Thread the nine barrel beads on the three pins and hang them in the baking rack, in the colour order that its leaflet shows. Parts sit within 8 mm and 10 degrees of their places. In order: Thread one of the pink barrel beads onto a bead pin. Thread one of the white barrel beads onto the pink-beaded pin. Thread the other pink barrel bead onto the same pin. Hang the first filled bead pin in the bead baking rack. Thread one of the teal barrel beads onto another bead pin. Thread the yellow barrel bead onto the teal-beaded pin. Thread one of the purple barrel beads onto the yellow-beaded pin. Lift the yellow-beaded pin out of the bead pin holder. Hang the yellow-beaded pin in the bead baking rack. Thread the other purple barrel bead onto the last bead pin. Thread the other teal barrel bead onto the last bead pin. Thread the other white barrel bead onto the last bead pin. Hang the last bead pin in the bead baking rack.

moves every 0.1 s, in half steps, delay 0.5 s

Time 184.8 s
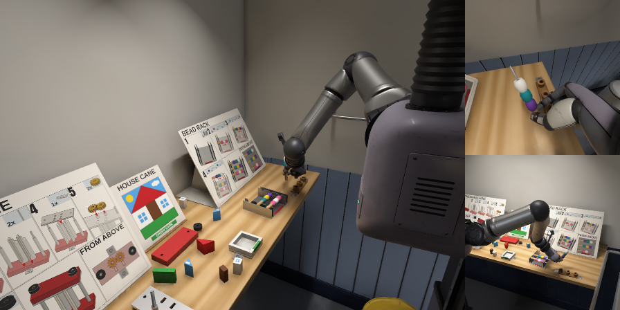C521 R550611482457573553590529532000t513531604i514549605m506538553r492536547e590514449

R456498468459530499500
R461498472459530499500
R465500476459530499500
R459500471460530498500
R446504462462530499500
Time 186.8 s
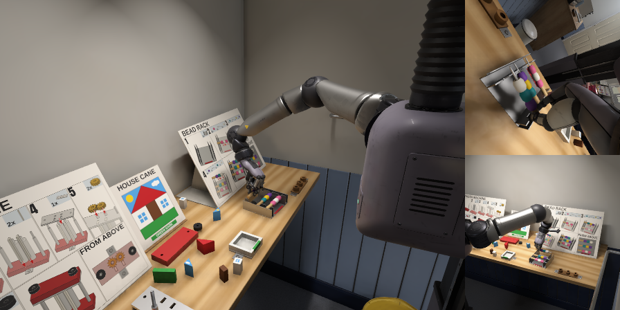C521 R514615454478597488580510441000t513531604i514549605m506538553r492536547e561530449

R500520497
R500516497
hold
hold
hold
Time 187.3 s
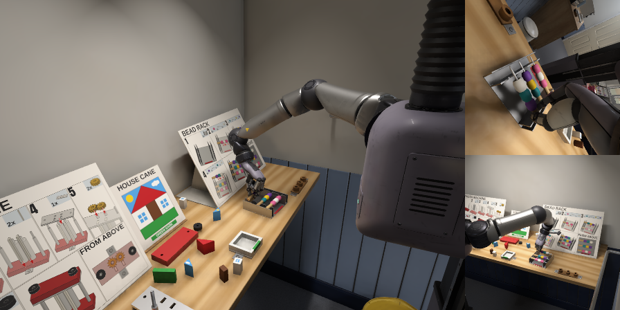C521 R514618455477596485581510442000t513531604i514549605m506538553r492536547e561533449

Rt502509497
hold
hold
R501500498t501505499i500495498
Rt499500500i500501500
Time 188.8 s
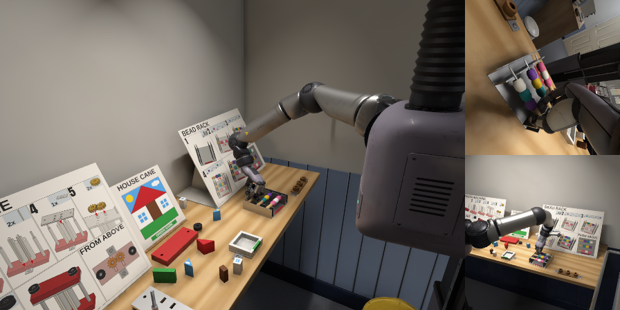C521 R514621455477596485581510442009t513525604i514555605m506538554r492535548e560535449

R551428467r500500501
R543446471
R527468481
R512484489
hold
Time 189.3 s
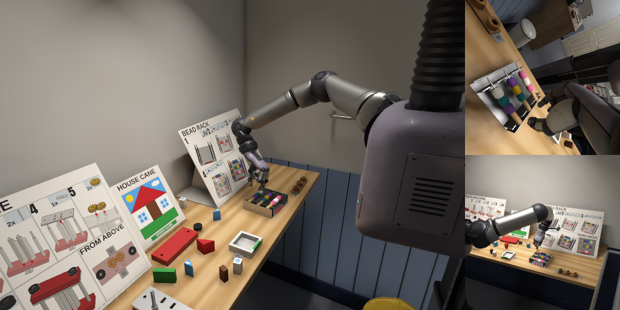C521 R518606453476596485581511442013t513522604i513558605m505536561r492533555e568527451

hold
R500498497
hold
hold
hold
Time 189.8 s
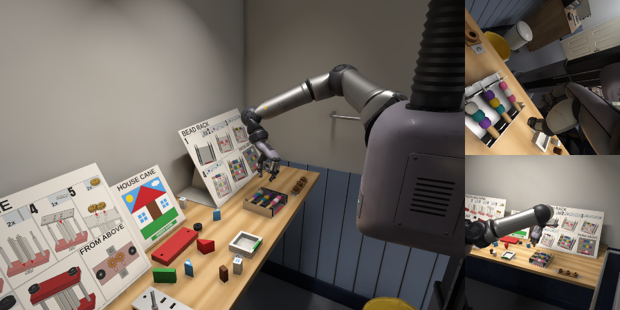C521 R525597448476596485581511442013t513521604i513558605m505537562r492534556e580523452

hold
hold
hold
hold
hold
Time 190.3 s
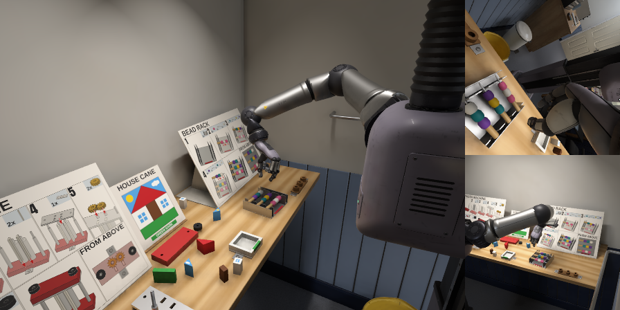C521 R525597448477596485581510442013t513521604i513558605m505537562r492534556e580523452

hold
hold
hold
hold
hold
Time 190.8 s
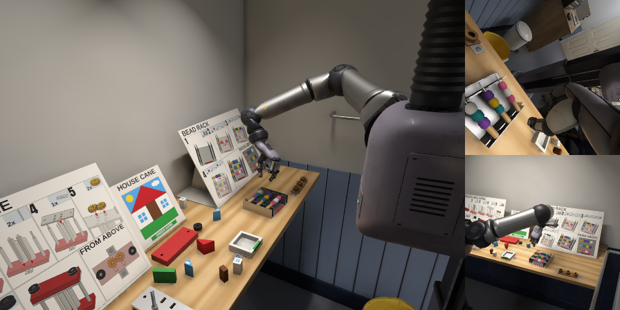C521 R525597448477596485581510442013t513521604i513558605m505537562r492534556e580523452

done
